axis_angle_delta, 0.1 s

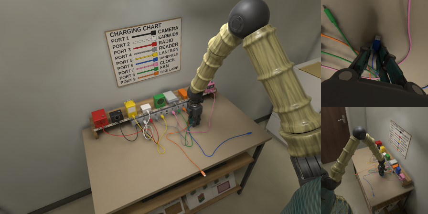R 473 -634 20, -4 -3 -100, -66 75 1, 21. Base. Camera 477 211 852, 18 -74 -64, -98 -19 -5

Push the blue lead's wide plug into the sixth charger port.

position: 0.0 0.0 -0.2; rotation: 0.69 0.38 0.61 0.3; gripper: 2.2
base: 0.0 0.0 0.0
